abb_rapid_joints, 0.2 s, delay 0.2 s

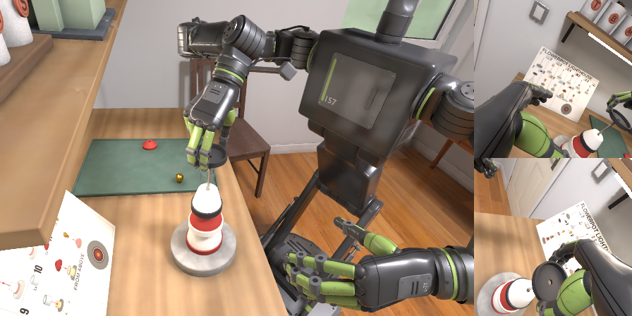R joints 88 34 -73 112 -116 85 -125, 483 -54 309, 1 -1 -100, 93 36 0, 62, tips 14 9 124, 24 85 125, 6 87 125, -10 43 56, -22 42 51. L joints 67 79 -76 112 139 -21 17, 475 200 307, -1 -93 -37, -100 1 0, 96, tips 15 12 123, 21 -106 124, 4 -106 125, -13 -107 122, -28 -104 102. Torso joints 469. Base. Camera 756 286 625, -57 -57 -59, -76 64 12
T_ROB_R: MoveAbsJ [88.5,33.6,-73.1,112.3,-116.2,84.7,-125.3], vmax, fine, tool0;
T_ROB_R: g_MoveTo 62.2;
T_ROB_R: Set_thumb [14.3,9.0,124.4];
T_ROB_R: Set_index [23.6,85.2,125.5];
T_ROB_R: Set_middle [5.9,87.2,125.2];
T_ROB_R: Set_ring [-10.1,42.6,55.9];
T_ROB_R: Set_little [-21.8,42.1,50.8];
T_ROB_L: MoveAbsJ [67.0,79.2,-75.5,112.2,138.7,-21.5,16.8], vmax, fine, tool0;
T_ROB_L: g_MoveTo 96.0;
T_ROB_L: Set_thumb [15.1,12.0,123.1];
T_ROB_L: Set_index [21.1,-105.7,124.2];
T_ROB_L: Set_middle [4.0,-106.2,125.3];
T_ROB_L: Set_ring [-12.5,-106.9,121.5];
T_ROB_L: Set_little [-28.1,-104.4,102.2];
Set_torso [469.1];
Set_base [0.0,0.0,0.0];

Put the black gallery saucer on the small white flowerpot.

T_ROB_R: MoveAbsJ [85.7,34.2,-74.9,113.5,-119.6,82.6,-124.1], vmax, fine, tool0;
T_ROB_R: g_MoveTo 47.4;
T_ROB_R: Set_thumb [15.0,28.0,122.5];
T_ROB_R: Set_index [22.7,75.7,125.2];
T_ROB_R: Set_middle [6.0,77.5,124.1];
T_ROB_R: Set_ring [-10.6,42.2,56.4];
T_ROB_R: Set_little [-21.1,41.3,51.4];
Set_base [0.1,-0.1,0.0];
